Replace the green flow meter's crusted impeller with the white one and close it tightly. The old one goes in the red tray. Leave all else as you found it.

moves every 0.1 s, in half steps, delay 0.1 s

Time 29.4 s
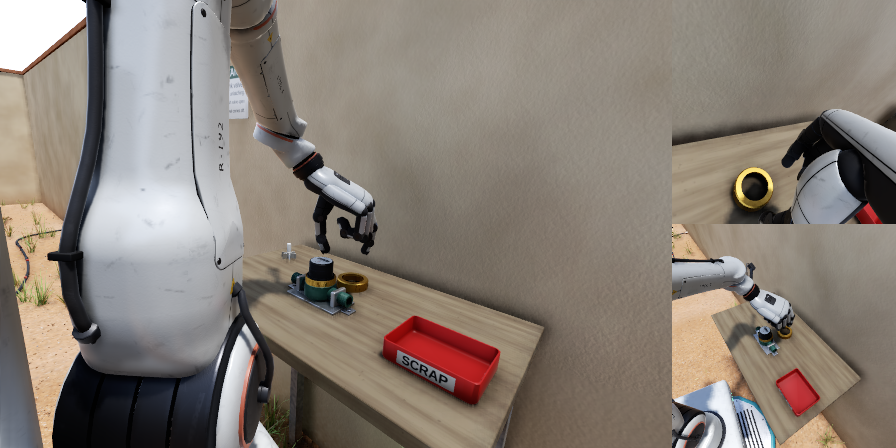C513 R506552425504598521600496499047t521519676i521613678m509562606r486556594l470555585e471459311

R467480459525524497500l501500500
R467480459525524497500t500502500i500497500m500500501l501500501
R467480459524524499500t500508499i501491499m500500497r500500498l500500498
R466480460524524499500t500502500i500498500m501500500r501500500l500500501
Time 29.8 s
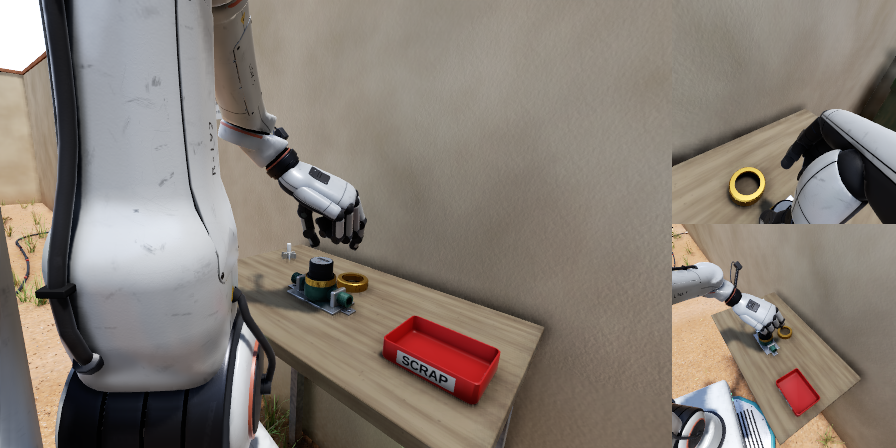C513 R499547417512591540598496480040t522523677i521608678m509562605r486557594l470556584e471459298

R469496466524522499500i500502500m500500501r500500501l500500501
R474524475521518499500
R484548484514512500500t500498500
R496560496506506500500
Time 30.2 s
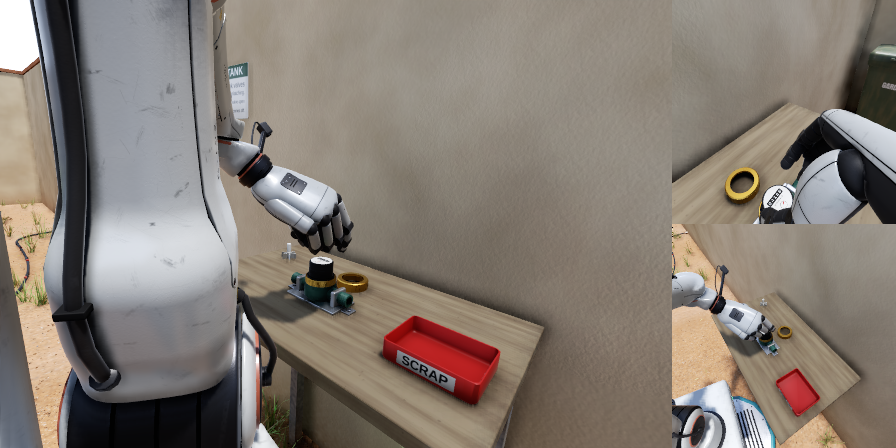C513 R494548411520583553593500464038t521525677i522608678m509562605r486557594l470556585e474459293

R503554503t500506500i500495500
R504540504t500506500
R503522500
R501508499t500505500i500495500
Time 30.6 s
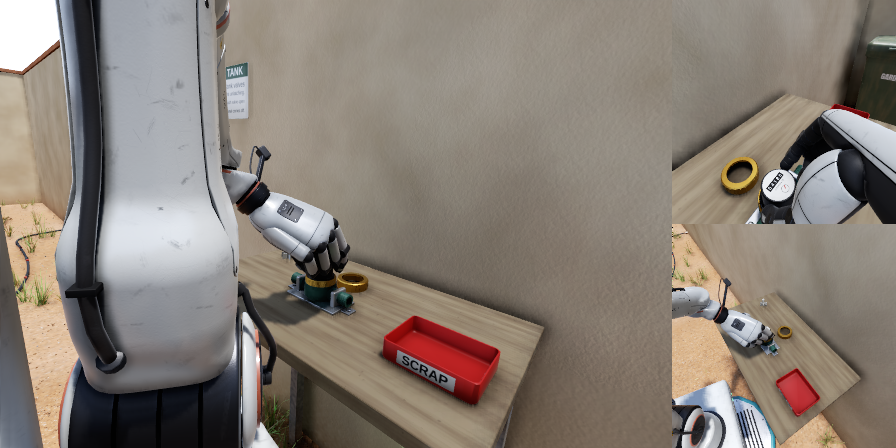C513 R494559412521582553593500463032t521529677i522604678m509562606r486557594l470556585e472458299

hold
Rt500499500i500495500
Rt500501500i500499500
Rt500507499i500494499m500500498r500500498l501500498
Rt501514498i501489498m500499495r500500496l501500496
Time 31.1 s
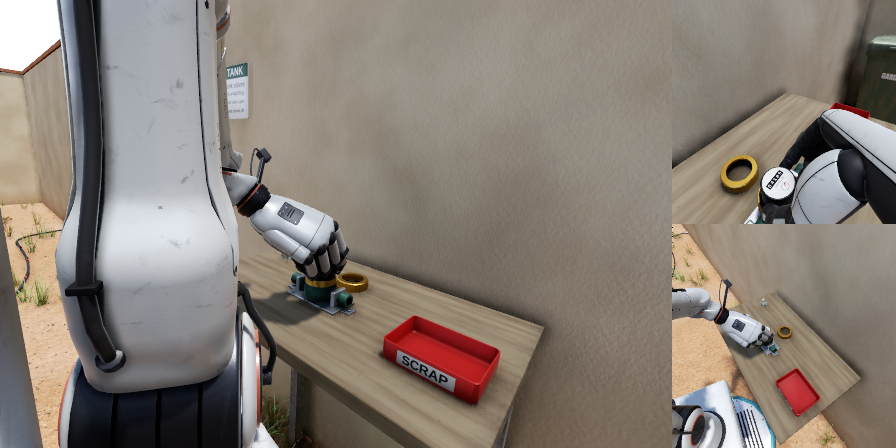C513 R494559412521582553593500463030t521530677i522601678m509562605r486557594l470556585e472458300

R501488499t501516497i501486497r500500496
R501466499m500500495r500500496l501501496
R511446497500502500500t501516497i502485497m500500495r500500496l501501496
R528442497500504500500r500500496
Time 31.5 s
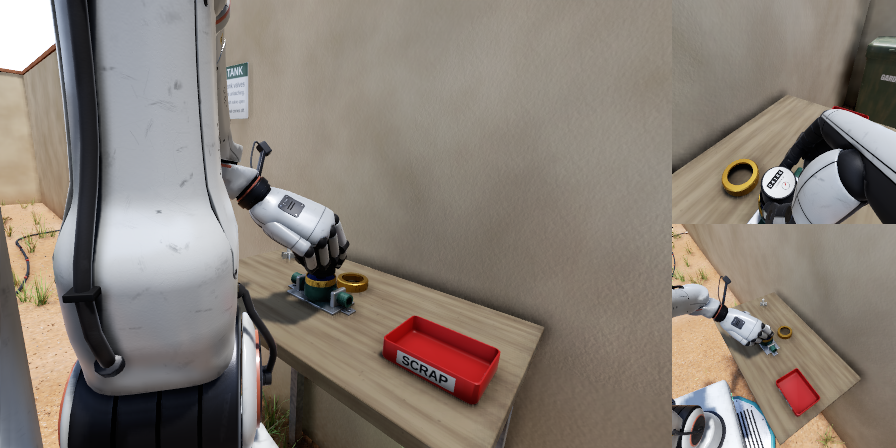C513 R494554412521582553593500463027t521533677i522600678m509561599r486557589l470556580e472459298

R551462494500506500500m500500496r500501496l500501497
R576498491500510500500m500500496r500501496l500501497
R592524490501512499500
R595534490501512499500m500501496r500501496l500501497
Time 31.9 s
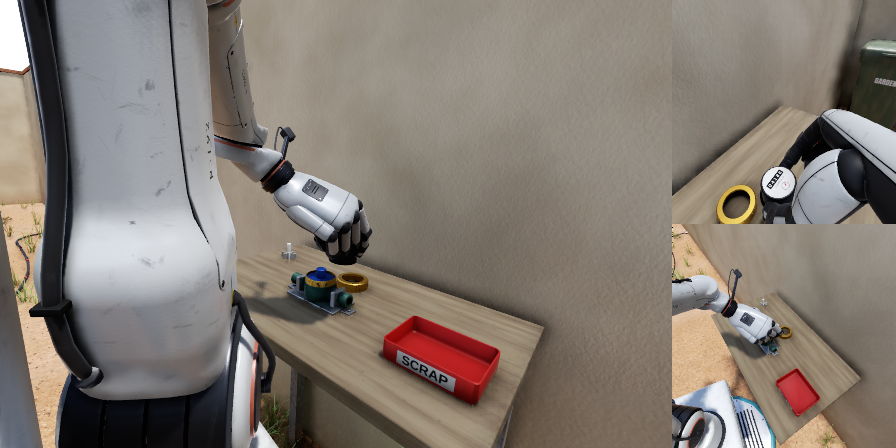C513 R507549411523583551591501458026t521533677i522600678m509561594r486558584l470558576e472459293

R586542490501510499500
R566556490500510497500
R542564491m500502498r499502498l500501498
R518564496
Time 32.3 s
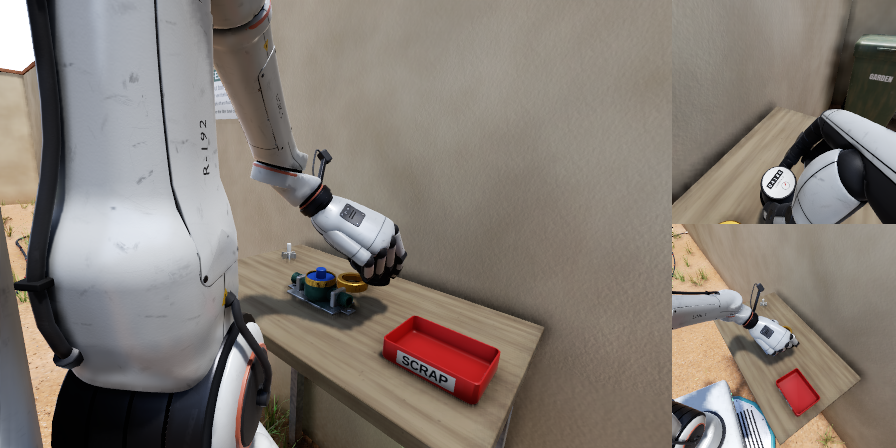C513 R524560409527583550588501452027t521533677i522600678m509562591r486558581l469559574e470458299

R504554496
R499542496
R499526499t501508499i500492499
R499512499t501500500i500499500
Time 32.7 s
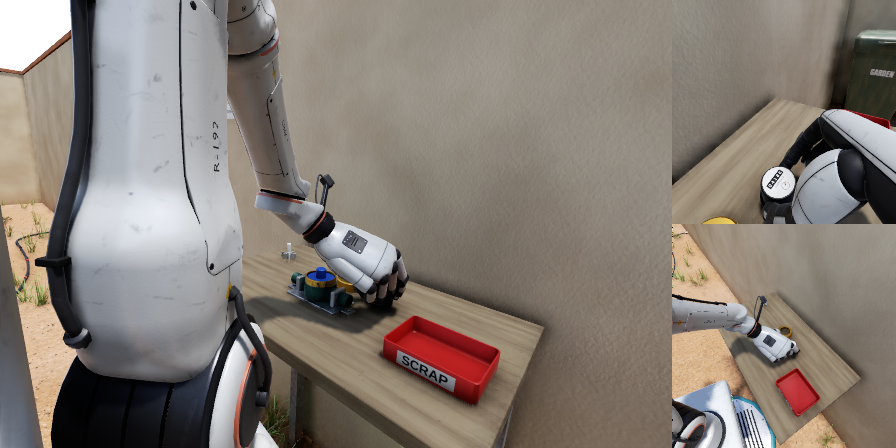C513 R526571409528582550587500451028t521533677i522600678m509564589r486560580l469559572e471458308

R500504497t500499500i500501500
R501500499t500498500i501501500
Rt500498500i501502500
Rt500498500i500503500
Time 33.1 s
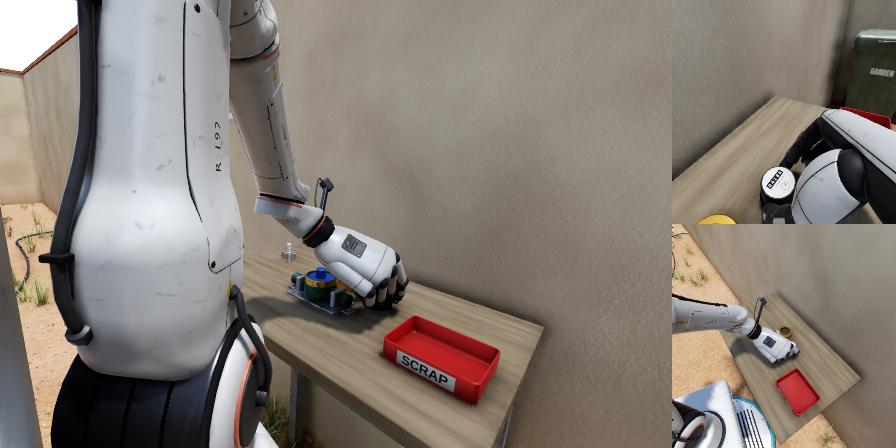C513 R525572409528582550587500451031t521531677i522602678m509564589r486560580l469559572e471458309

Rt500493500i500507500m500498506r500500504l501498505
Rt500494500i499505500m500499508r500498505l500498504
R500496497m500500508r501496507l501497508
R500480497t500499500m500500509r500498508l500499505
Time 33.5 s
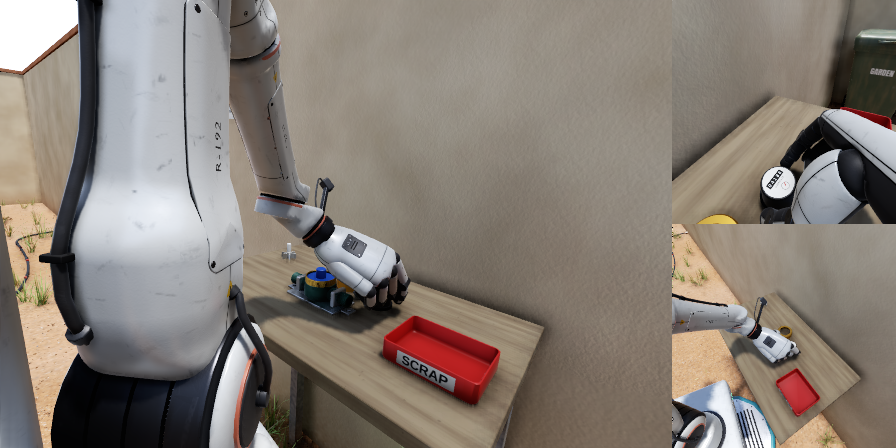C513 R526572409528582550587500451039t521525677i522608678m509562596r486559584l469557576e471458309

R499456499t500505500i499497500m500499509r500499509l501498508
R487436501t500510500i500491500l501499505
R472428503500496500500t500508500
R443444506499492501500t500505499i500494499m500500499r500501500l501500500
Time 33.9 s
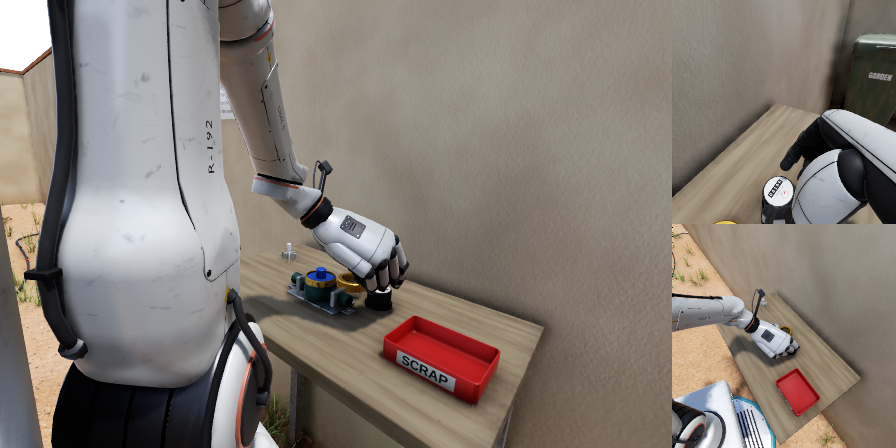C513 R523561409528582550588500452030t521531677i521603679m509562605r486557594l470555584e470458303

R418464509499490501500t500501500i500497500m500501500
R408478510499490501500t500504500i500495500
R408482510499488501500t500503500m500500501r500500501
R418498509499488501500t500502499i500497499
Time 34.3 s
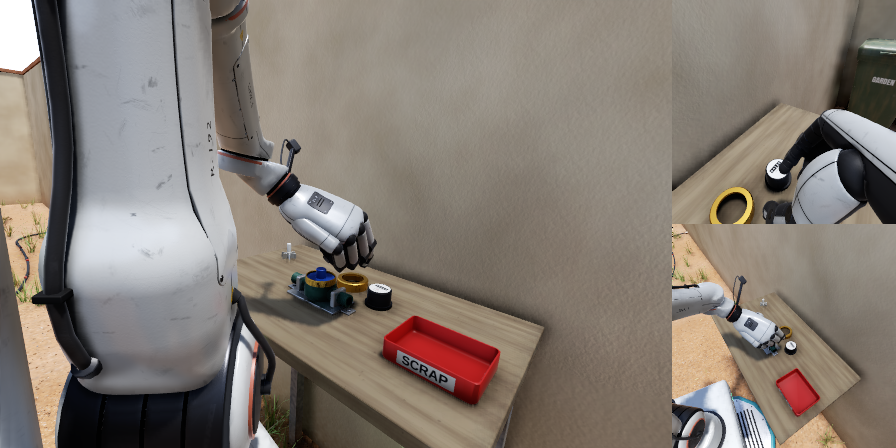C513 R505553411524583551591500458024t521535677i522597678m509562605r486557593l470555584e471459297

R434514507499490501500t500507498i500492498m500500498r500500498l500501498
R462528504t500501500i499500500m499500500r499500500l500500501
R487532501m500500501l500500501
R499524499500498503500r500500501
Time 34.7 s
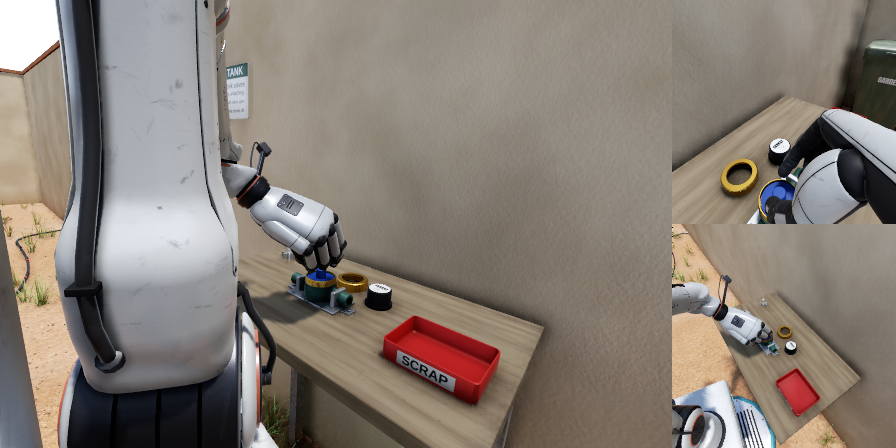C513 R493557412522583551593499462017t521539676i522593678m509562604r486557593l470555584e472458300

hold
R503500497
hold
hold
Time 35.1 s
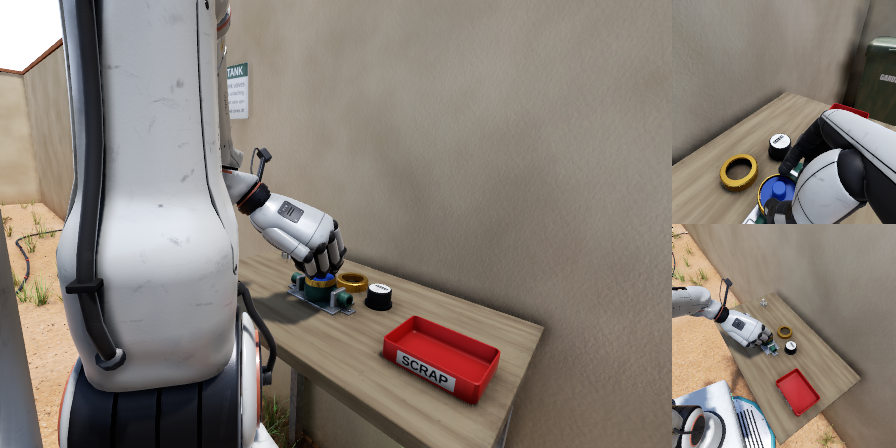C513 R493559412520583551593500463020t521537676i521596678m509562606r486557594l470555585e472458301

hold
R501500499t500505500i500495500
R501506499t500503500i500496499m500500499l500500499
R501510499t500501500i500498500m499500500l501500500
R501510499t500501500i500498500
R501510499t500505499i500494499m500500498r500500498l501500499
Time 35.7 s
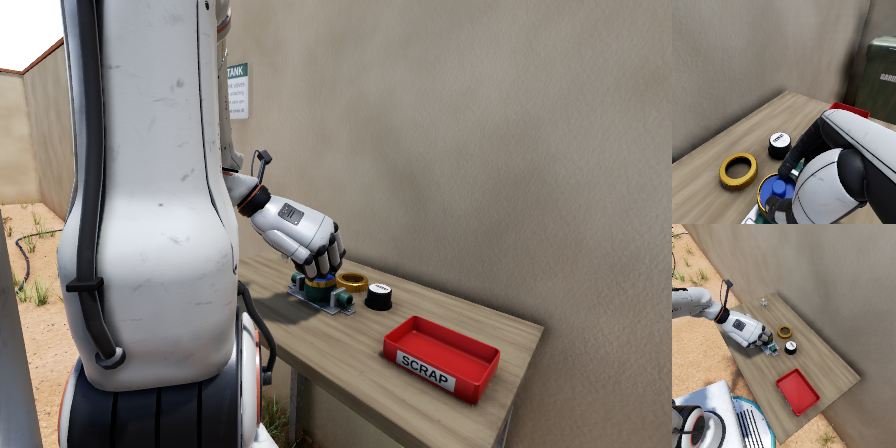C513 R494560412520583551593500463015t521540676i522592678m509562605r486557594l470555584e471458301

R501510499t500499500i500499500m501500500r499500500l500500501
R501510499t500504499i500495499m500500499r500500499l500500499
R501498499t500507498i501493498m500500496r500500496l500501497
Rt500509498i501490497l501501496
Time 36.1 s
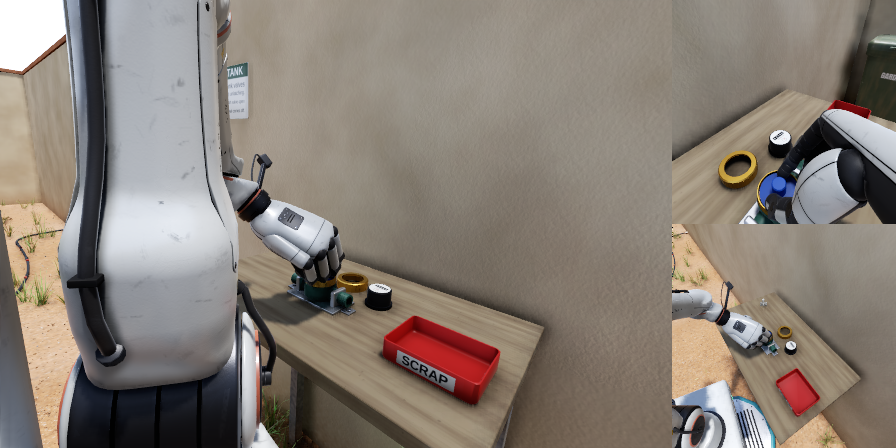C513 R493562412520583552593500463011t522543676i522589678m509562605r486557593l470555584e471458302

Ri501493498m500500495r500500496l501501496
Rm499500496r500500496l501501497
Rt500506499m499500496r500501496l501501497
Rt500507499i501494499m499500496r500501496l501501497
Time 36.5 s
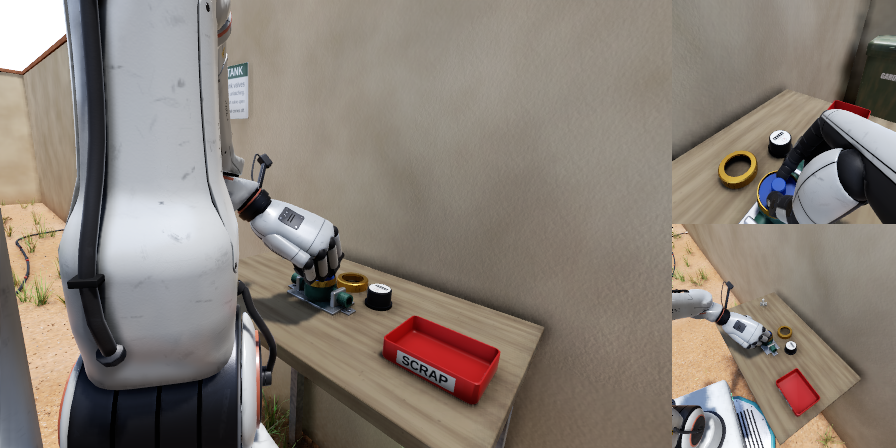C513 R494562412520583551593500463006t522546675i522585676m509562599r486557588l470557579e471458302

Rt500498501i500503501m500500508r500500507l500498506
R501496499t500501500i500499500m500500506r500500506l500498505
Rt500505499i500495499m501500500r499501500l500500501
Ri500494498r500500496l501501496
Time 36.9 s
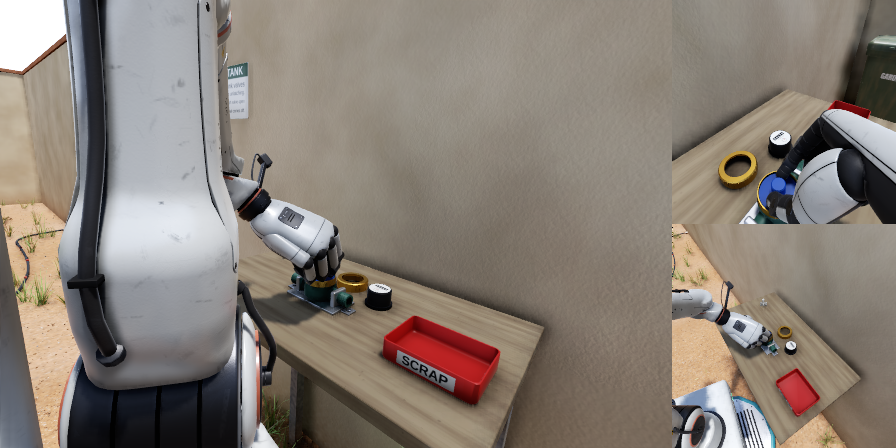C513 R494562412520583551593500463007t522546676i523587677m509562603r486557591l470555582e471458302

Rt501507498i501493498r500500496
Rt501508498i501493498m500500496r500501496l501501497
Rm500500496r500501496l500501497
Ri501493498m500500496r500501496l500501497
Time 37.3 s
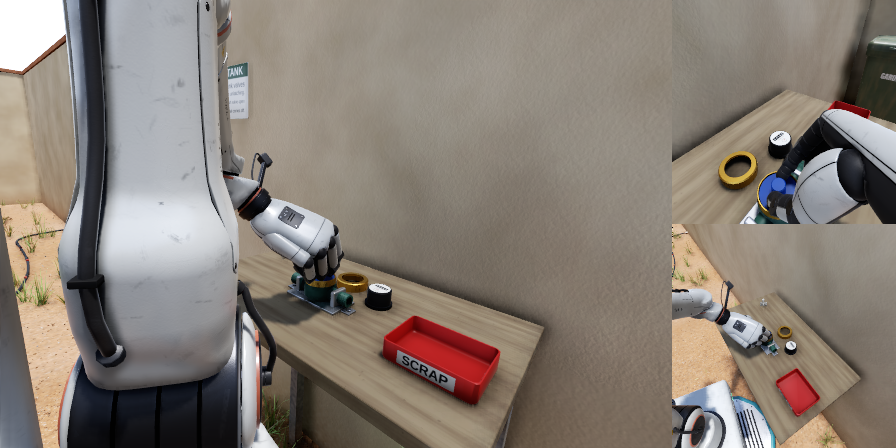C513 R494562412520583551593500463005t522547676i523585677m510562597r486558586l470557578e471458302

Ri501492498m500500496r500501496l500501497
R500490497t501508498m500500496l500501497
R500468497m500501497r499501497
R493448496t501509498i501491497m500501497r499502498l500501498
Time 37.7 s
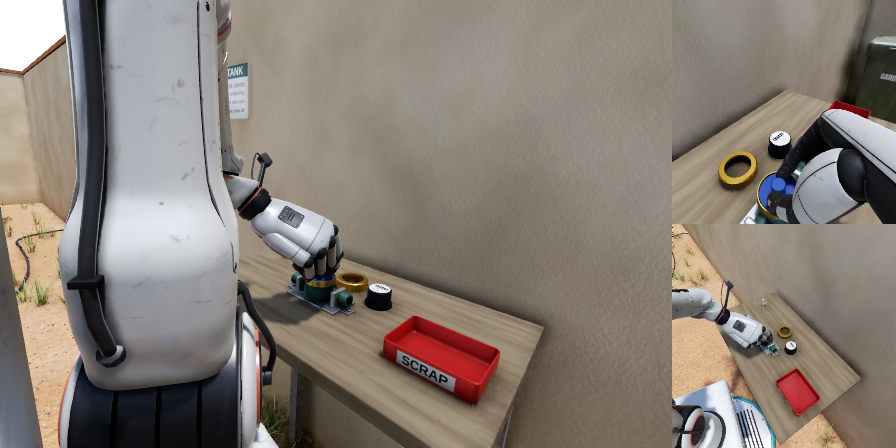C513 R494561412520583551593500463005t522547676i523585677m510562592r486559581l469558574e471458302

R472446489500496500500t501510498i501490497m499502498
R446462480500492500500
R424496472500490500500
R414528468500488500500
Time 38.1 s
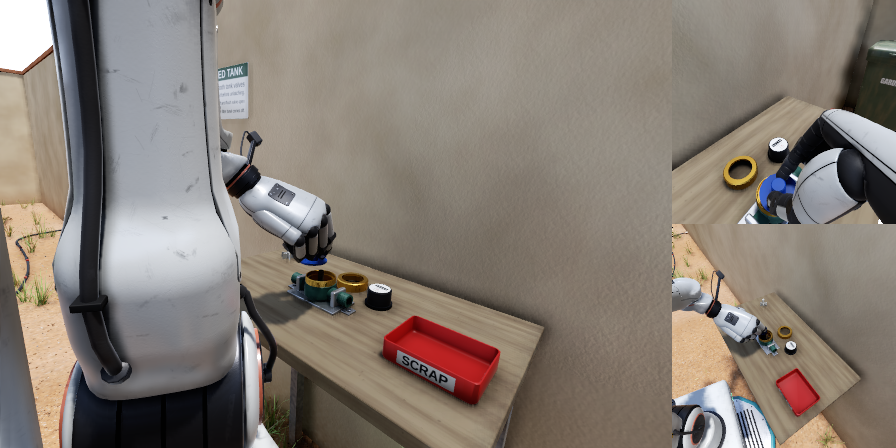C513 R487551410519583552594500466006t522547676i522585677m509564589r486560580l469559572e474459295

R419552470500488500500
R438564475499490501500
R467570485
R490566493
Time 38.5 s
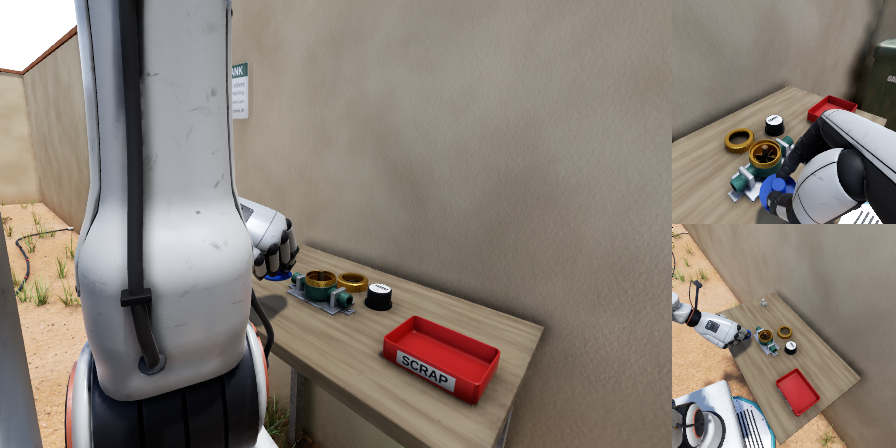C513 R470560404516583553596499473006t522547676i522585677m509564589r486560580l469559572e474459299

R500552497
R503534497t501507498i501493498
R503518497t500502500i500498500
R501506499t500499500i500501500
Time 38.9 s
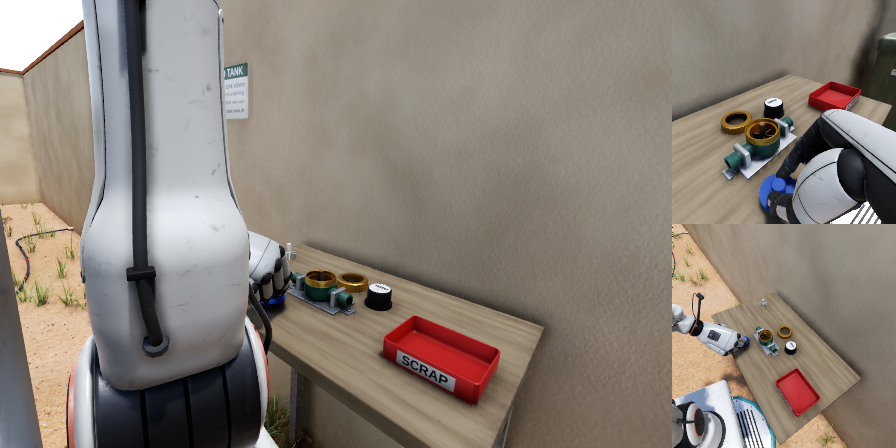C513 R468572403515583553596500474006t522547676i522585677m509564589r486560580l469559572e470458305

Rt500498500i500501500
Rt500498500i500502500
Rt500498500i499502500
Rt500493500i499507500m500500503r500499502l500499502
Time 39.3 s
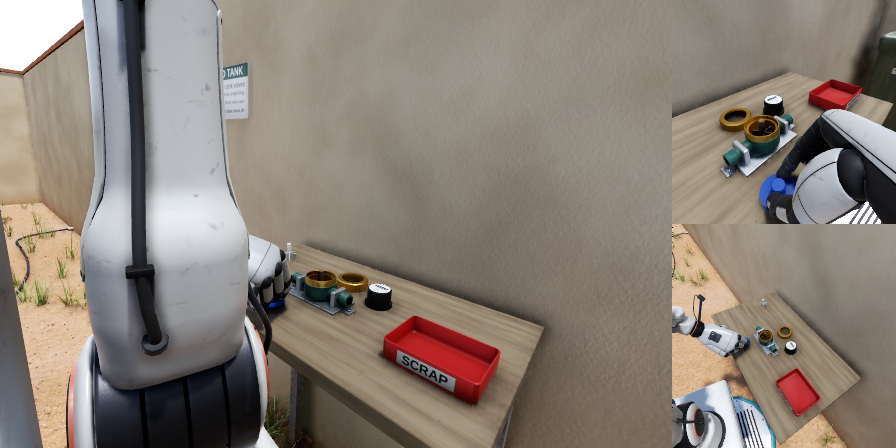C513 R468573403514584553597500474009t521545676i522587678m509564589r486560580l469559572e470458306

Ri499507500m500495506r501496505l501496504
Rm500499508r500498508l500498506
Rt500498500i500503500m500499511r500499505l502497506
R501484499r500500503l501499508
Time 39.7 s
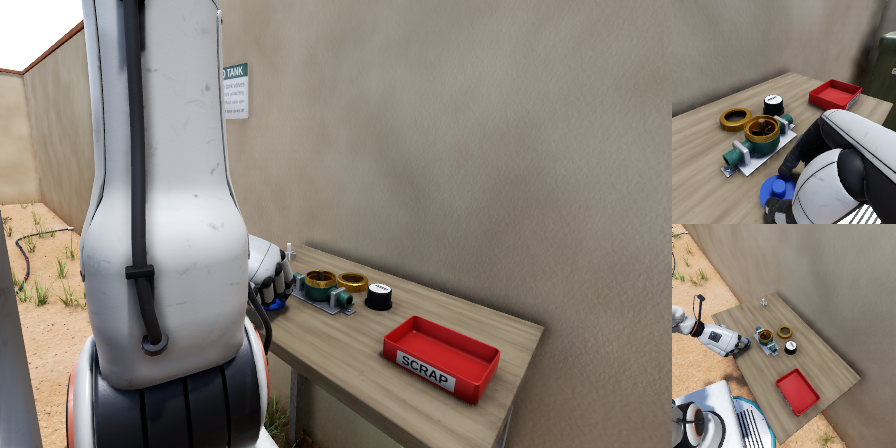C513 R468573403514584553597500474018t521538676i521594678m509561594r486557584l469556576e470458306

R501460499m500500507r500500503
R511440503
R525432508500502500500t500501500m500500503r500500506l500500502
R551442517500508500500t500504500i500496500
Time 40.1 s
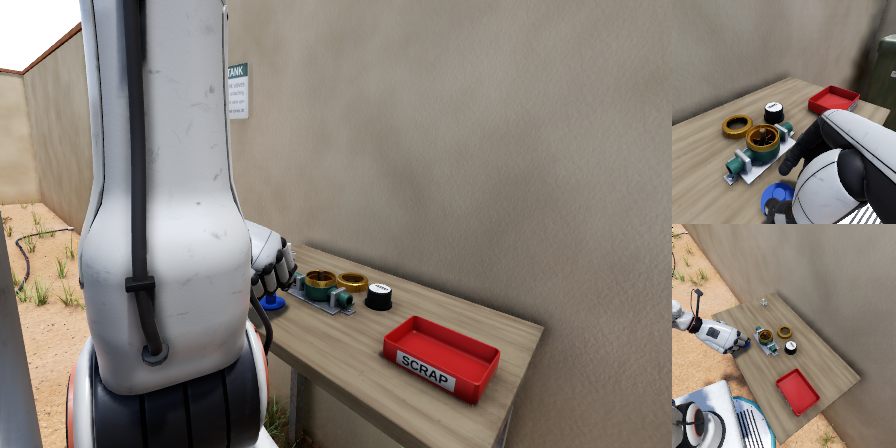C513 R469565403514584553597500474020t521538676i522596678m509562603r486558589l470555584e473458300

R576460525500512500500
R586476530500512500500t500504500i500496500
R585484528500512500500t500503500i500496500
R567504521501510499500t500503500i500496500
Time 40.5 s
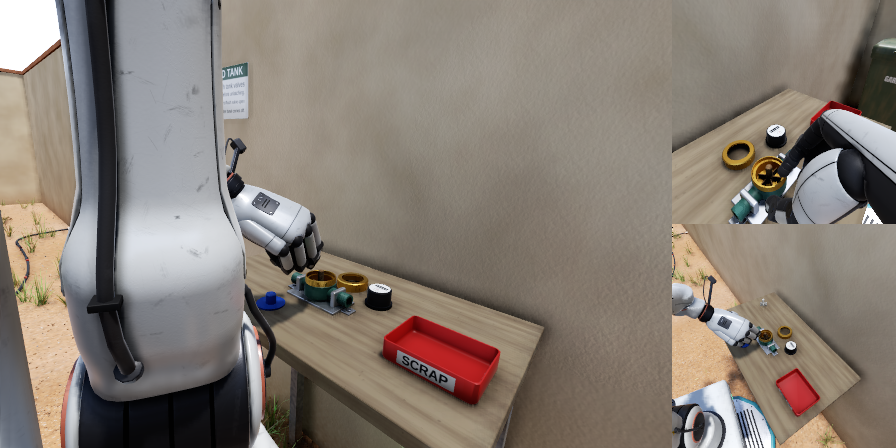C513 R484555409516584551595501468014t521542676i522593678m509561605r486557594l469555585e474459296

R542532511t500503500i500496500
R518540504501504496500t500503500i500495500
R506536500t500503500i500495500
R501522499t500503500i500495500
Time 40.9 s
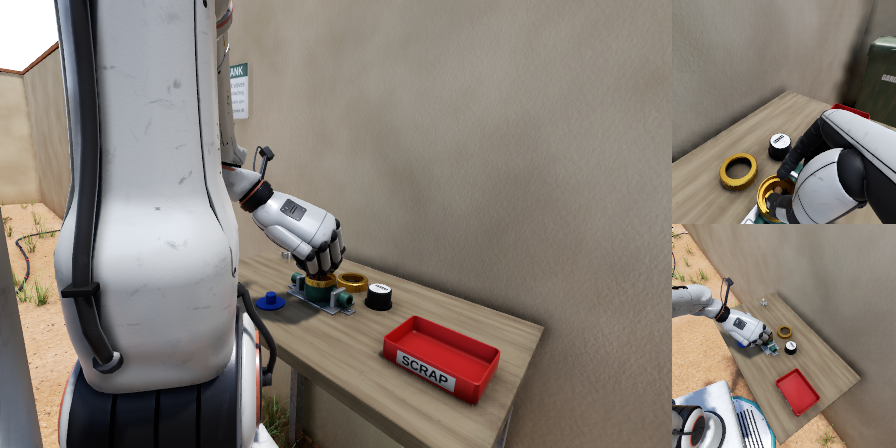C513 R494560412519584550593501464008t521545676i522588678m509562605r486557594l469555585e472458300

R501508499500500500500t500503500i501495500
Rt500503500i501495500
Rt500503500i501495500
Rt499504500i500495500
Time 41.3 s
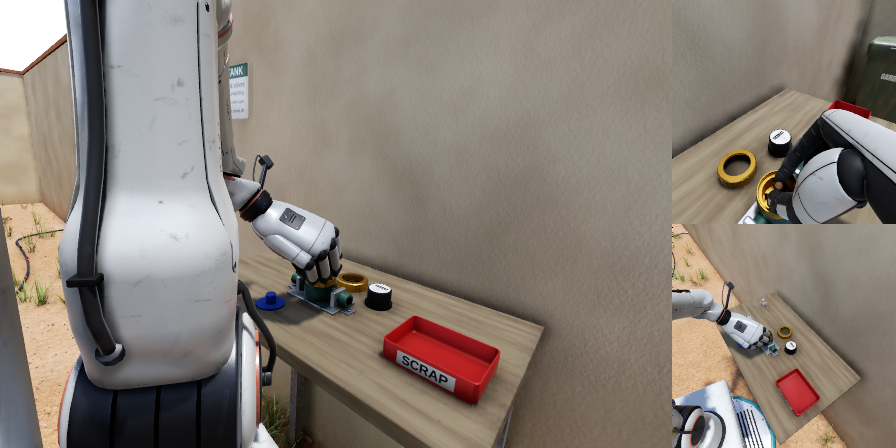C513 R494563412520584550593500463002t522549676i523582678m509562605r486557594l469555585e471458303

Rt500501499i500498499
Rt501505498i501494497m500500498r500500498l501501498
R501482499t502510497i502490496m500499495r500500496l501501496
R501458499t502512497i502489496
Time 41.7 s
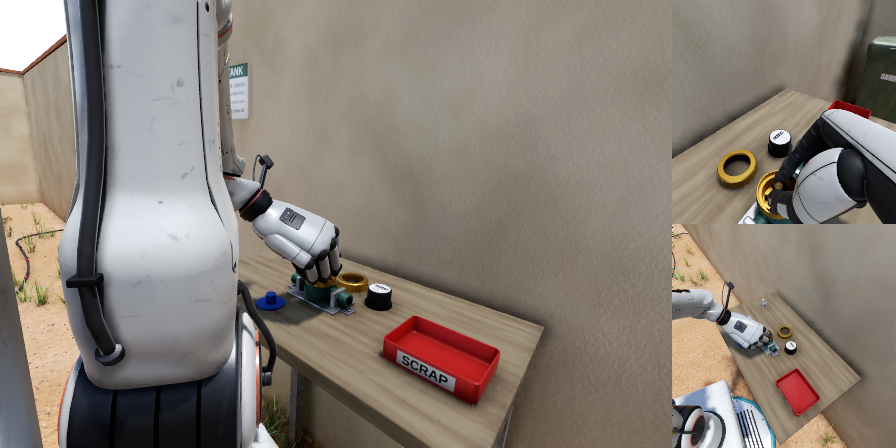C513 R494563412520584550593500463000t521549676i523579678m509562605r486557594l470555584e471458303

R506434494500502500500t501511497m500500495r500500496l501501496
R511420486500508500500t501511497m500500495r500500496l501501496
R528440469500518500500r500500496
R548476449500530500500m500500496r499501496l500501497
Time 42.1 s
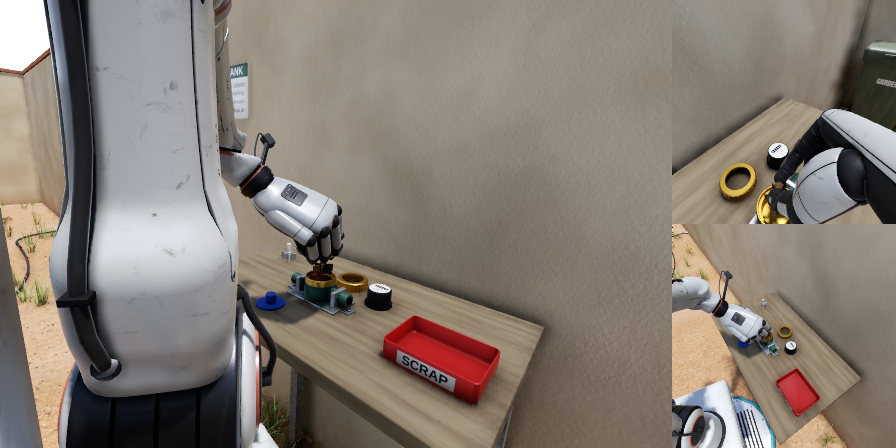C513 R495550411521584550592500461000t521551676i523579678m509561598r486557588l470557579e473459295

R561502439501536499500m500500496r499501496l500501497
R564510433501538499500
R564510433499538499500m500500496r500501496l500501497
R562510435499540499500
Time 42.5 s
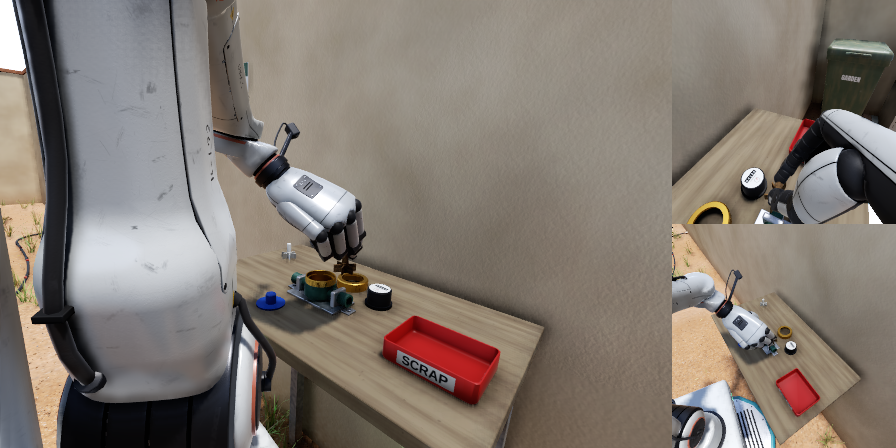C513 R507547399532584544580501441000t521551676i523579678m509561594r486558583l470558575e473459291

R562512435499540499500m500501497l500501498
R564512433499540499500m500502498r500502498
R562510435499538499500
R562510435499538499500
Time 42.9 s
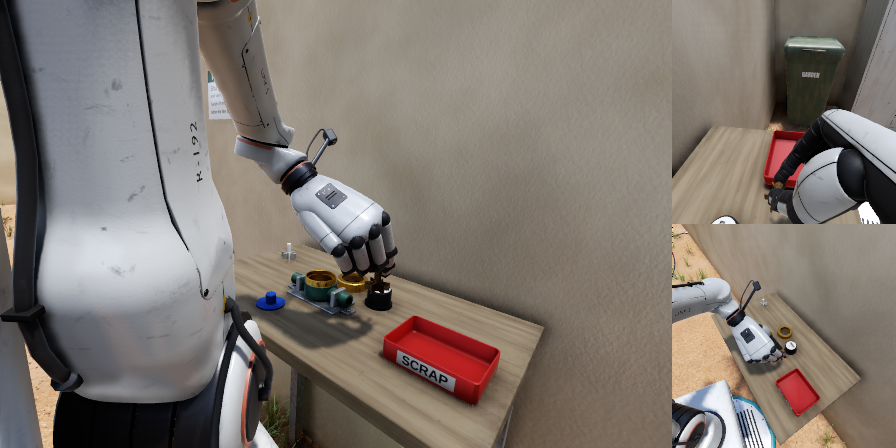C513 R522549384542584534561501420000t521551676i523579678m509563590r486559580l469559573e470459291

R559512438497536497500
R558514439497534497500
R549516450499524499500
R541518459499514499500
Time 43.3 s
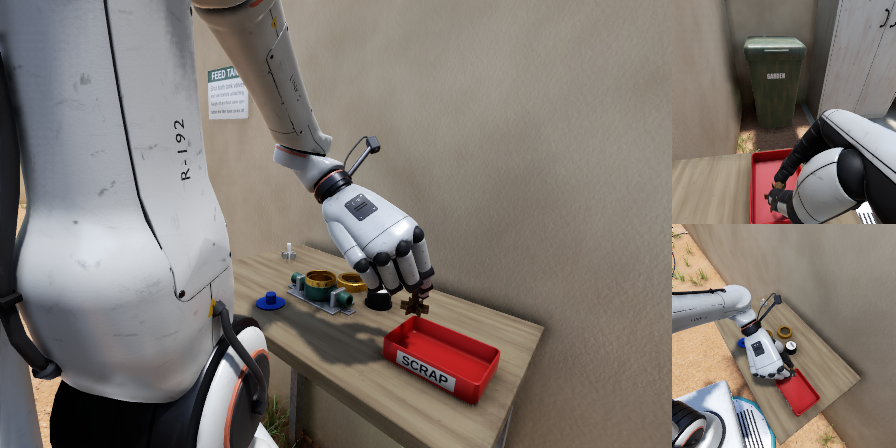C513 R535552370549584521538501408000t521551676i523579678m509564590r486560580l469559573e468459293

R525514472
hold
hold
hold
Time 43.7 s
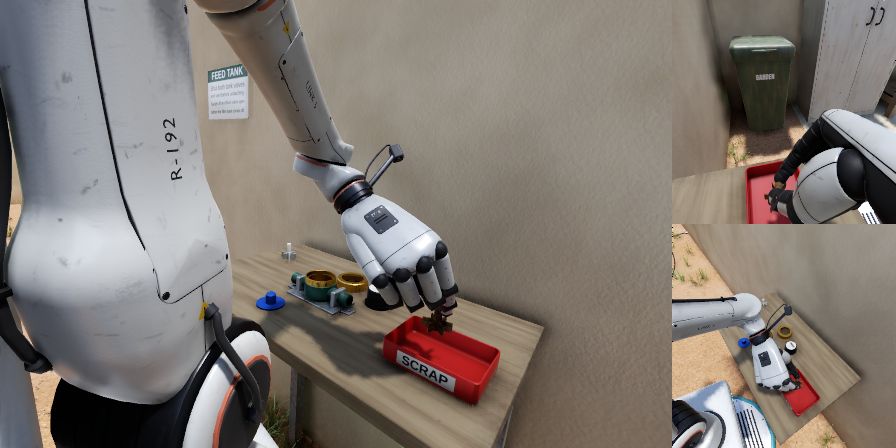C513 R541555365551584518533501406000t521551676i523579678m509564590r486560580l469559573e467459294

R501500499
hold
R503504497
R507520493
